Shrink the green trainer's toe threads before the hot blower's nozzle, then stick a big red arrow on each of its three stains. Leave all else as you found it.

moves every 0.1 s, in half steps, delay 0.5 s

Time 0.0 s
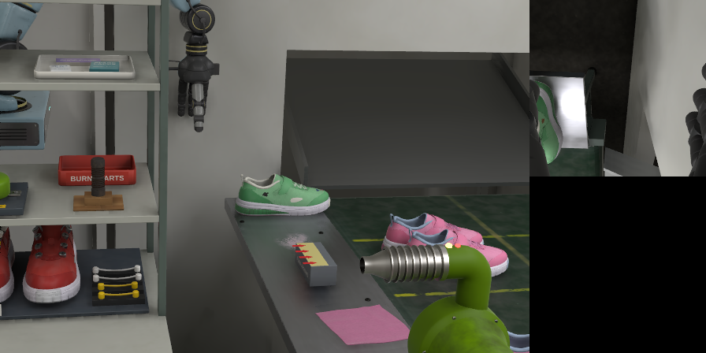C517 R460645858500600500482500598152t500408676i530590678m500590678r470590678e388491827

hold
R505498489498504499500
R512496474496510499500
R522492449491518499500
R534490429488526496500
R543488413485532494500
R545488407482534494500
R543488406481534496500e509510519
R546486405482534494500e512514521
R546486405482534494500
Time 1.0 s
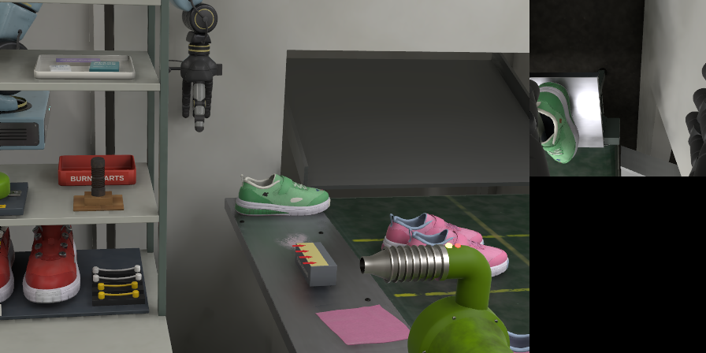C517 R464644851501600496491504599152t500408676i530590678m500590678r470590678e388491827

R545488404482534494500
R546488405482534494500
R545488407482534494500
R544488408482534494500e535530527
R545488407481534496500
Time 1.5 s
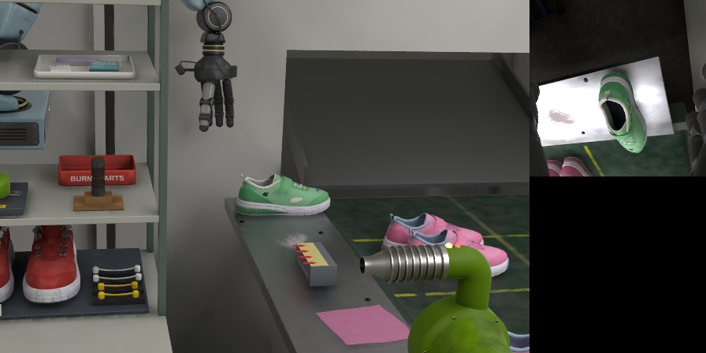C517 R475641827502598481521518596152t500408676i530590678m500590678r470590678e390493829

R548488406481534496500
R547488404482534494500
R546488405482534494500
R546488405482534494500e555550515
R546490405482534494500e559554513
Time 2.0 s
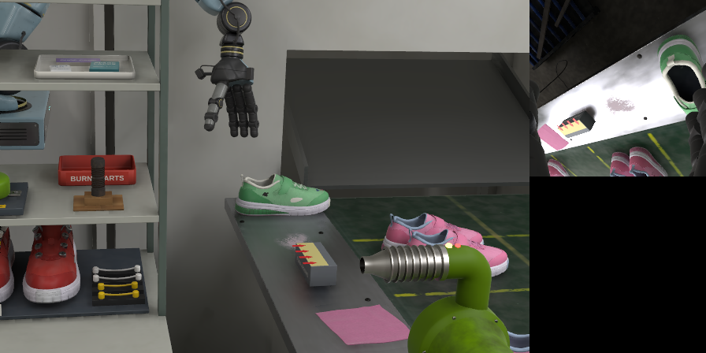C517 R486638802498594467550530582152t500408676i530590678m500590678r470590678e398498833

R544490408482532494500
R537490421484528495500
R529494442488520496500
R517496466492512497500
hold
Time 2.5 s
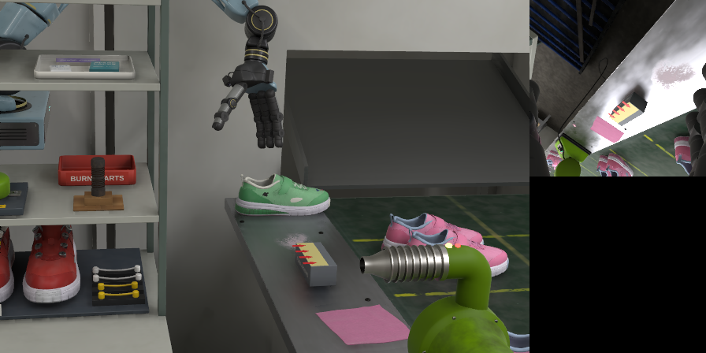C517 R498635778489589455573538557152t500408676i530590678m500590678r470590678e411509837

hold
R499500502
hold
B504500497
B514500491
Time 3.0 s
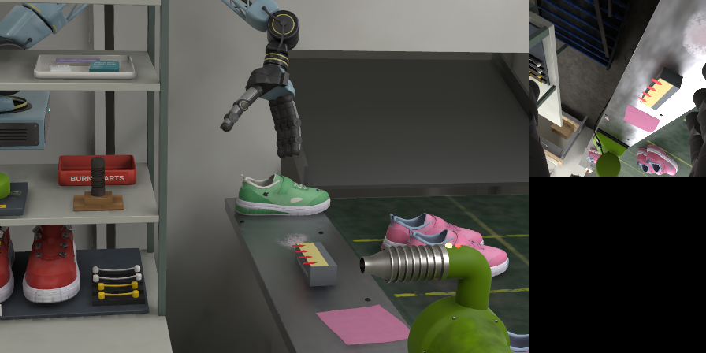C517 R506632762483584449583540538152t500408676i530590678m500590678r470590678e423519836

B529500482
B542499473
R504502498 B553498465
R501500496 B561498460
B565498459
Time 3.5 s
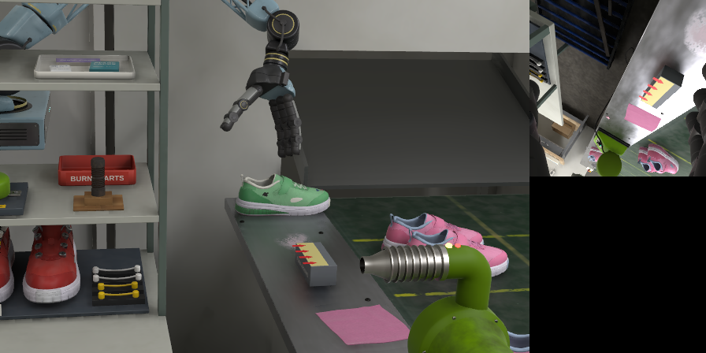C517 R506632762483584448584540538152t500408676i530590678m500590678r470590678e424519837

B565498458
B561498460
B554498465
B544499471
B531499480
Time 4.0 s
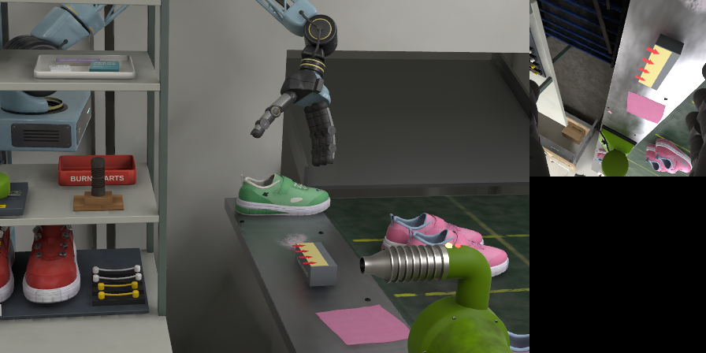C517 R527632745477584451587540528152t500408676i530590678m500590678r470590678e450519830

B516499490
R495496504
hold
R502502501
hold
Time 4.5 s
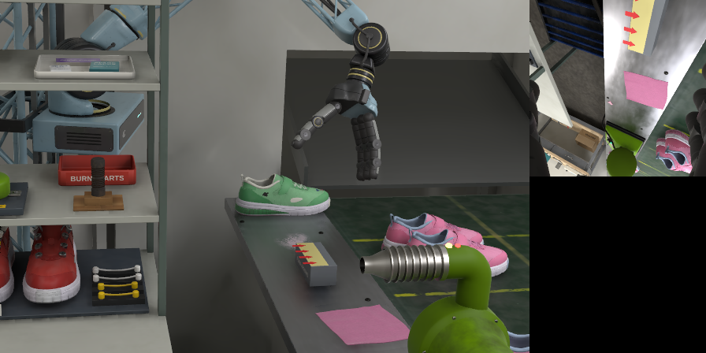C517 R549633725471584454590541518152t500408676i530590678m500590678r470590678e484519817

hold
hold
hold
hold
hold
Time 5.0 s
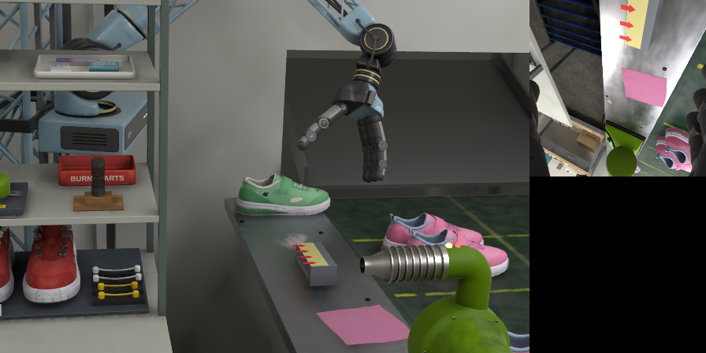C517 R551633723471584454590540516152t500408676i530590678m500590678r470590678e489519815

hold
R495502514503494500500t500502500i500498500m500498500r500498500 B500500500
R491504530506486499500t500506500i500494500m500494500r500494500
R484506553510476500500t500509500i500491500m500491500r500491500
R477510570512468501500t500510500i500490500m500490500r500490500
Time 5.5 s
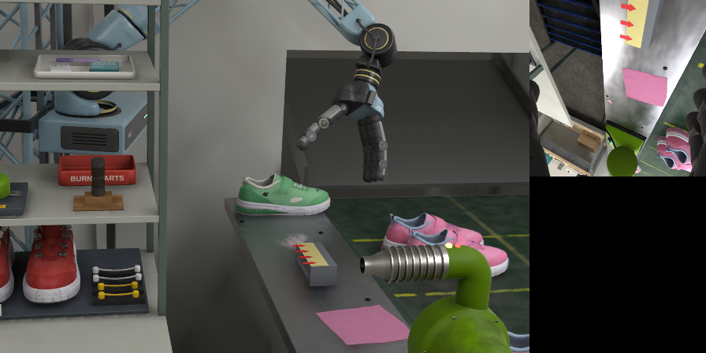C517 R551633722471584454590540516152t500408676i530590678m500590678r470590678e489519815

R475512578514462501500t500510499i500490499m500490499r500490499
R475512578514462501500t500508499i500490499m500490499r500490499
R477510577514464501500t500507500i500490500m500490500r500490500
R477512577514464501500t500506500i500496500m500496500r500496500e446458500
R477512577516464499500t500503500e447460494
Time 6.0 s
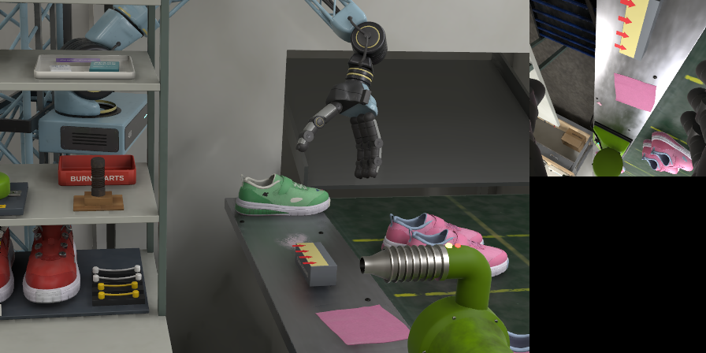C517 R548634730476586455587539529144t500415676i530582679m500582679r470582679e485515816

R475512576516464499500t500501501i500496500m500496500r500496500
R475512576516464502500t500497500i500499500m500499500r500499500
R475512578516464502500t500501499i500499500m500499500r500499500
R478512578514464501500t500502499i500499500m500499500r500499500
R477510577516464499500t500511501i500495501m500495501r500495501
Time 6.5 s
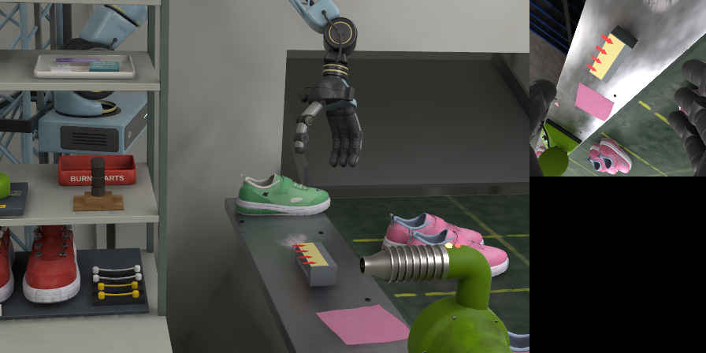C517 R543637750490591460572534560121t500426676i530570678m500570678r470570678e470503817

R476512574517464500500t500502500i500501500m500501500r500501500
R478512575517464500500t500502500i500501500m500501500r500501500
R478512575516464502500
R475512578514464501500
R477512577516464499500e481488482
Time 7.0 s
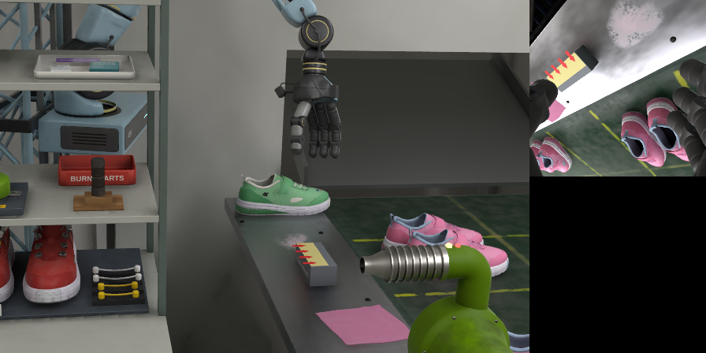C517 R537640770502596471548525584118t500427676i530568678m500568678r470568678e458494814

R476514574517464500500e487490481
R478512575516464502500
R479514574516464502500
R480524569513472499500
R483534562510480500500
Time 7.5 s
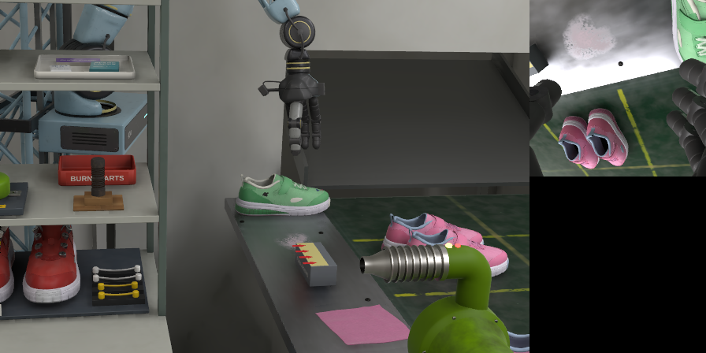C517 R531644790509598485518514597114t500430676i530568678m500568678r470568678e450489807

R483550557
R486556549504496501500
R489550539
R492534524
R496516512500500500500
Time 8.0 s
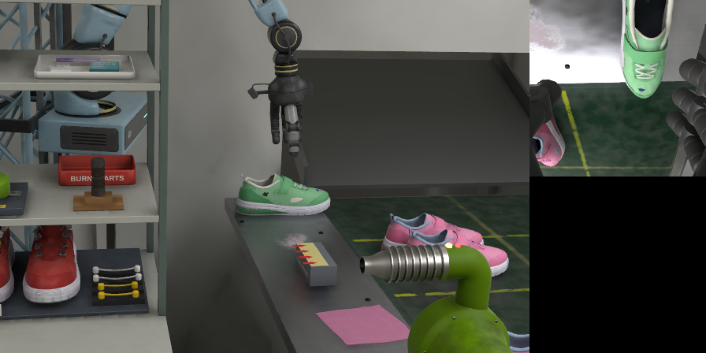C517 R526649809511599499489502599114t500430676i530568678m500568678r470568678e448487804

hold
hold
hold
hold
R498516499t500501500i500499500m500499500r500499500
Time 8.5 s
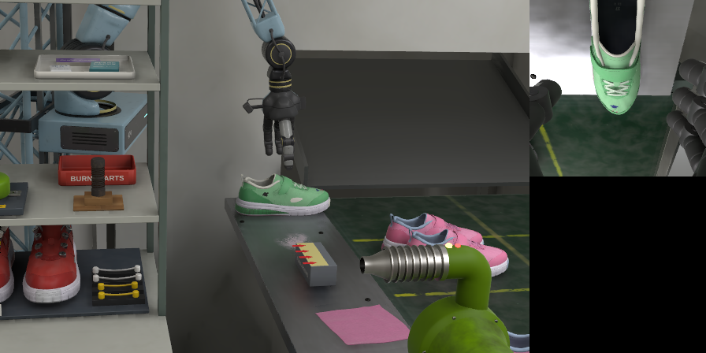C517 R523660820510599501486500599114t500430676i530568678m500568678r470568678e456492809

R500534497500498500500t500503500
R499564494t500501500
R500584493500496500500t500503500i500499500m500499500r500498500
R497592493500496500500t500507500i500496500m500496500r500496500
R499586494501496498500t500501500i500499500m500499500r500499500
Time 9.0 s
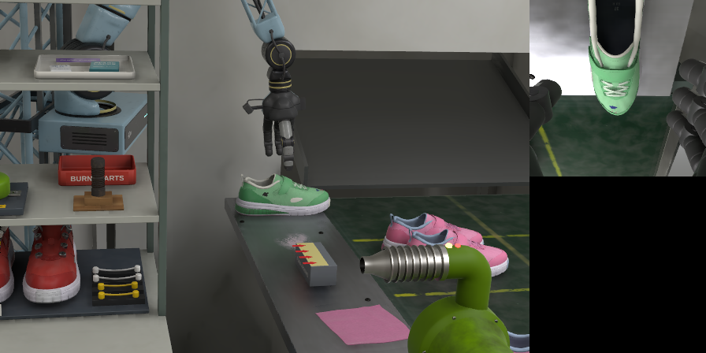C517 R523660820510599501486500599114t500430676i530568678m500568678r470568678e457492809

R498570496501496498500t500498500r500501500
R500556497t500498500i500499500m500499500r500498500
R501538498t500502500i500495500m500495500r500495500
R500524500t500504500r500495500
R500510500t500505500i500496500m500496500
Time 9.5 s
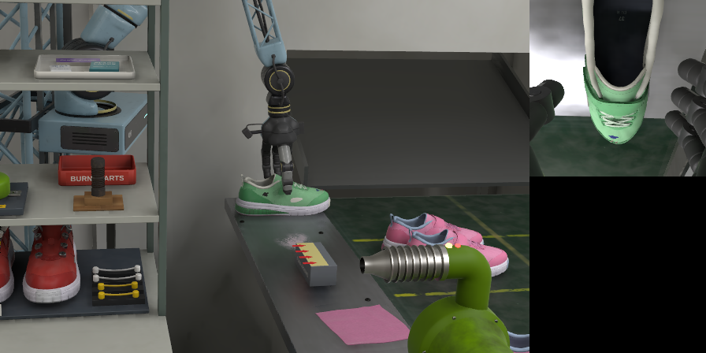C517 R523678818510600501483500599108t500434676i530565678m500565678r470565678e471501811

Rt500505500r500498500
Rt500499500r500499500
Rt500501500i500498500m500498500r500497500
Rt500503500i500495500m500495500r500495500
Rt500504500
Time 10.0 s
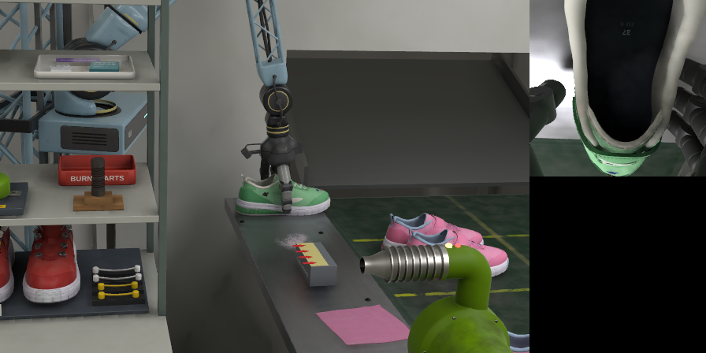C517 R523690818510599502482500598103t500435676i530561678m500562678r470561678e482510811

Rt500504500i500495500m500495500r500495500
Rt500503500i500495500m500495500r500495500
Rt500503500i500495500m500495500r500495500
Rt500503500i500495500m500495500r500499500
Rt500503500i500495500m500495500r500501500
Rt500504500i500495500m500495500
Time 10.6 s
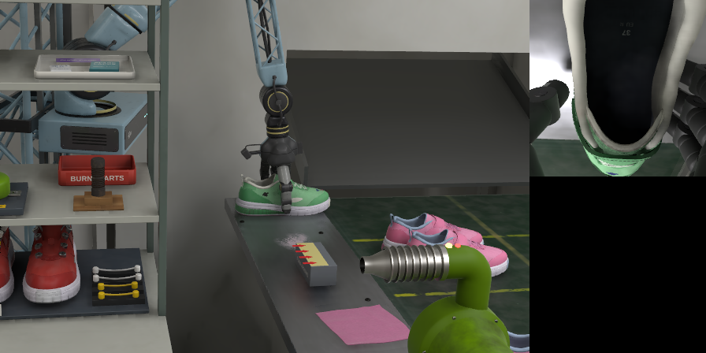C517 R523690818511599502482500598095t500439676i530557678m500557678r470557678e482511811

Rt500504500i500495500m500501500
Rt500504500i500495500m500501500
Rt500499500i500495500
Rt500503500i500499500m500498500r500498500
Rt500511499i500495500m500494500r500494500
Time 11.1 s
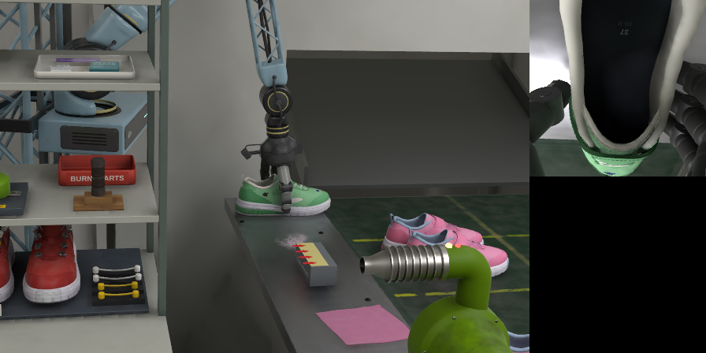C517 R523690818511599502482500598086t500442676i530551678m500551678r470554678e482511811

Rt500519498i500492499m500490499r500490500
Rt500521497i500490498m500489499r500490499
Rt500521497i500487498m500487499r500490499
Rt500521497i500487498r500490499
hold
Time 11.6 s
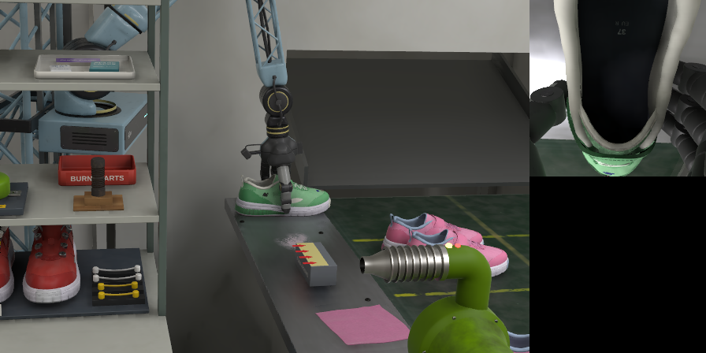C517 R523690818511599502482500598083t500445676i530546678m500551678r470554678e482511811

hold
R498478499
R498454499
R500420500e434446499
R500400500
R501390498
R504398488499502502500
R518428461497508500500
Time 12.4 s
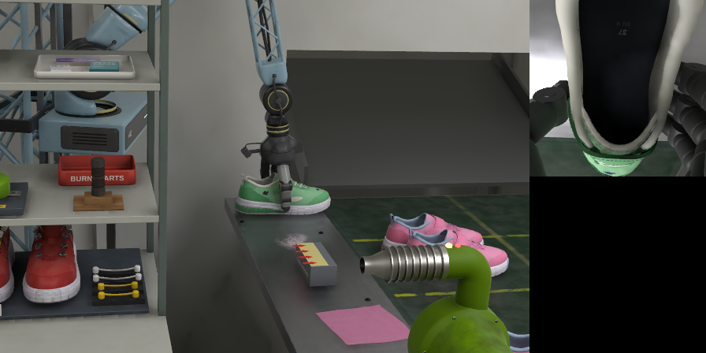C517 R523687818511599502482500598078t500448676i530546678m500549678r470551678e481510810

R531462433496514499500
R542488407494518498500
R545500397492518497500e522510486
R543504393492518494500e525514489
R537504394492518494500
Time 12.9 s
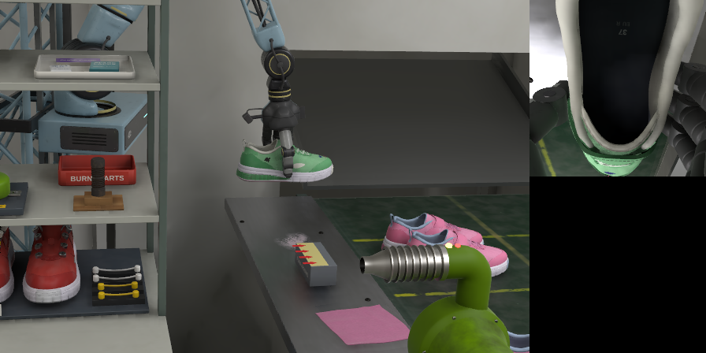C517 R523663816511599502483500598078t500448676i530546678m500549678r470551678e462495807

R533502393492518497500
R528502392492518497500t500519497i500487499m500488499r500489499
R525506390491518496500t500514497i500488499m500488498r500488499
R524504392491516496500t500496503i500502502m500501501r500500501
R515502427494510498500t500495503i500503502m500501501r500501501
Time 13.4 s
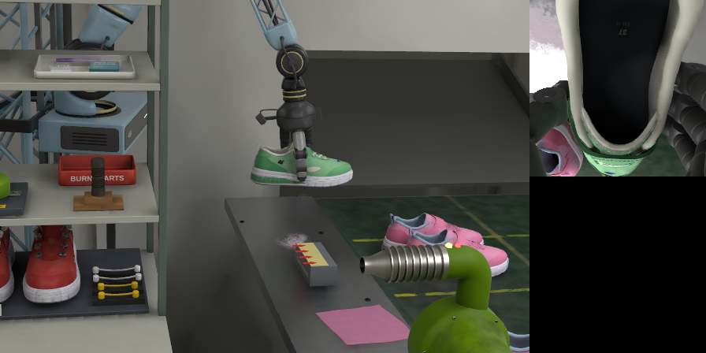C517 R534661792513599495498506600073t500450676i530544678m500547678r470549678e463494802

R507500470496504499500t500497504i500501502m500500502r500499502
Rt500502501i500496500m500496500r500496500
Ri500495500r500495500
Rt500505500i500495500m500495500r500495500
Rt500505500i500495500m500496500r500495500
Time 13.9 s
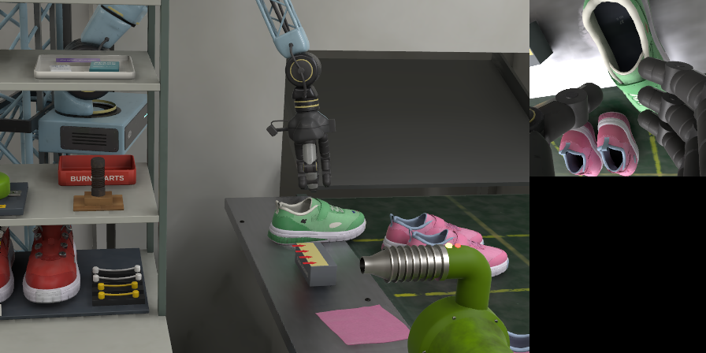C517 R540662765514598487513512598038t500471674i530530677m500532677r470536677e469498796

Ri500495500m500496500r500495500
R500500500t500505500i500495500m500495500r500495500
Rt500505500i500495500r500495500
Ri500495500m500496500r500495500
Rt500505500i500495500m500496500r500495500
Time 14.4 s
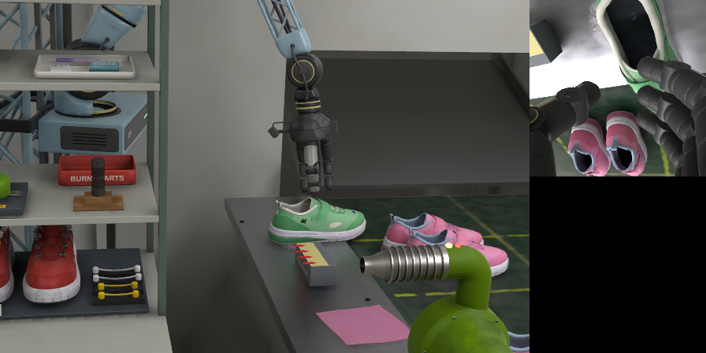C517 R541662763514598485514513598035t500471676i530527678m500529678r470532678e470498796

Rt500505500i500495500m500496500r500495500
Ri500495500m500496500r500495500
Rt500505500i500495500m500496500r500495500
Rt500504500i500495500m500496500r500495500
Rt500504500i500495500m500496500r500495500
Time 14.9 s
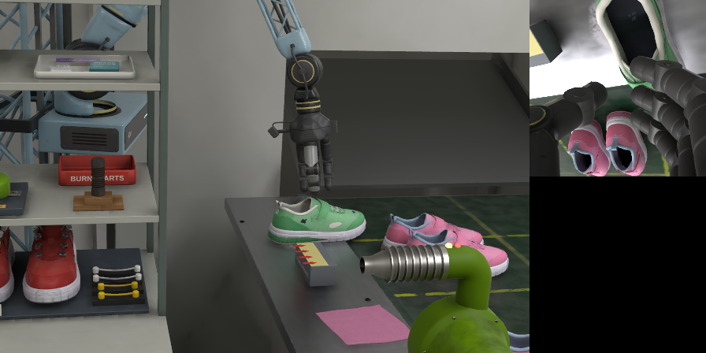C517 R541662763514598485514513598022t500478676i530519678m500523678r470525678e470498796

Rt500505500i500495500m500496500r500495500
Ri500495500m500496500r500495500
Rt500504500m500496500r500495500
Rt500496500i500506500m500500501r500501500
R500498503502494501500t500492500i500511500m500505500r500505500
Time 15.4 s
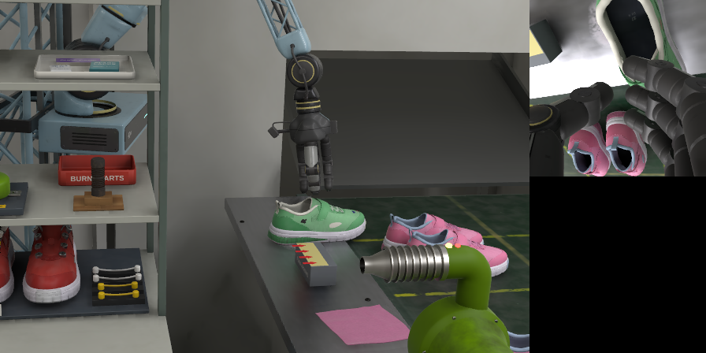C517 R541662763514598485514513598010t500484676i530512678m500518678r470518678e470498796

R503496507503488502500t500488500i500514500m500509500r500510500
R505494511508478503500t500487500i500513500m500511500r500511500
R507492515509470504500t500487500i500512500m500512500r500512500
R508490516509466504500t500487500i500512500m500512500r500512500
R509492519509466504500t500487500i500512500m500512500r500512500
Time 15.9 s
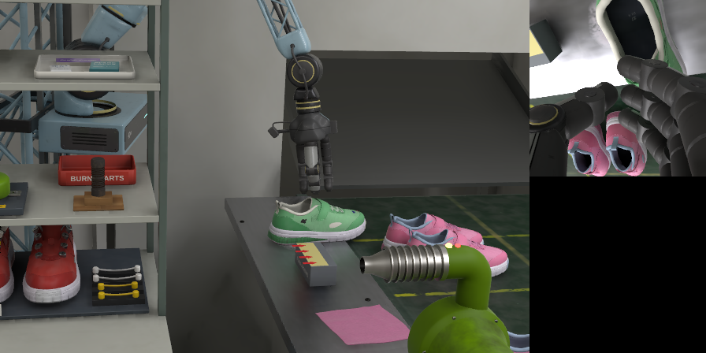C517 R541662763514598485513513598004t500487676i530510678m500514678r470513678e470498796

R509492519511466505500t500487500i500512500m500512500r500512500
R508492516511468505500t500488500i500512500m500512500r500512500
R507492510509476504500t500488500i500512500m500512500r500512500
R504496508506484502500t500488500i500512500m500512500r500512500
Rt500487500i500512500m500512500r500512500
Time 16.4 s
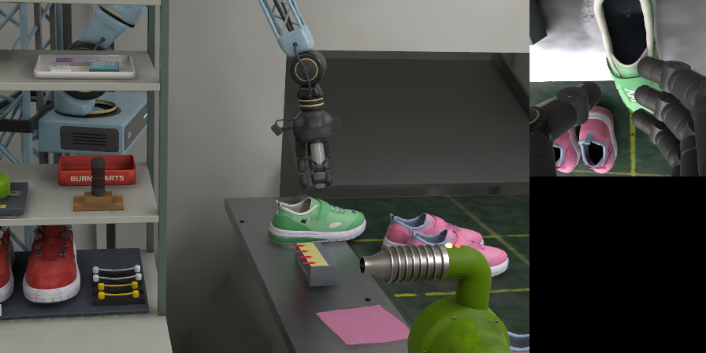C517 R542660767513599494490507599037t500469676i530529678m500529678r470529678e469497786

Rt500487500i500512500m500512500r500512500
Rt500487500i500512500m500512500r500512500
Rt500487500i500512500m500512500r500512500
Rt500487500i500512500m500512500r500512500
Rt500490500i500509500m500509500r500509500
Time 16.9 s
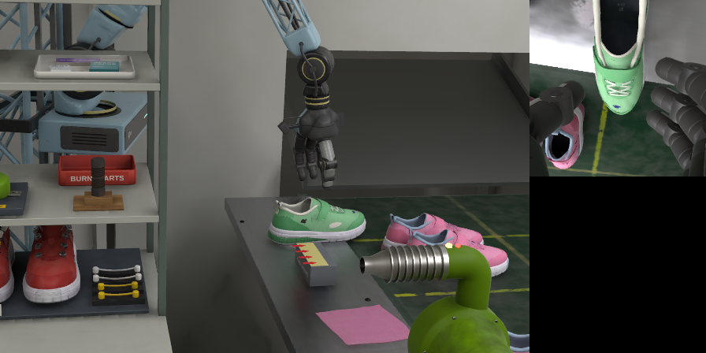C517 R544659770510599503469500595071t500452676i530546678m500547678r470546678e469497776

hold
hold
hold
R500516500t500500499i500499500m500499500r500499500
R500536500500498500500
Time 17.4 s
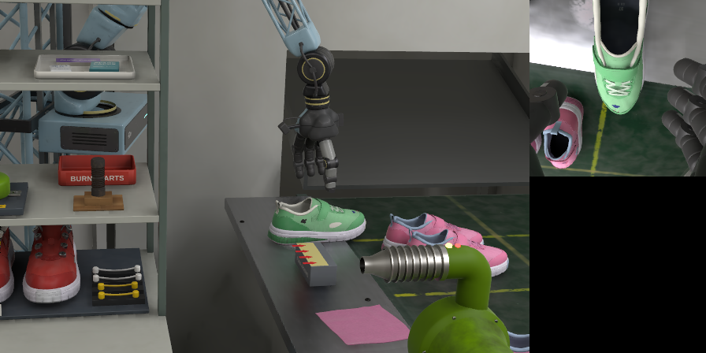C517 R544659770510599503469500595107t500434676i530564678m500564679r470564679e469497775

R500564500t500501500
R501584498500498500500
R501596498500498500500
R501594498500498500500e566558494
R500578500500498500500e554550497
